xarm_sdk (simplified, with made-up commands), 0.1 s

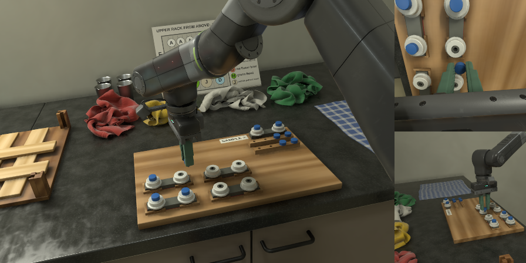R 569 395 941, 1 0 -100, 94 35 0, 17. Base. Camera -99 319 1375, 88 6 -48, 3 -100 -8
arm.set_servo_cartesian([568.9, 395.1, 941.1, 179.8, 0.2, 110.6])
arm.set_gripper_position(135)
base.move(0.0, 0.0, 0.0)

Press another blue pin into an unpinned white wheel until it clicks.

arm.set_servo_cartesian([555.6, 412.8, 939.5, 179.8, 0.0, 110.5])
arm.set_gripper_position(2)
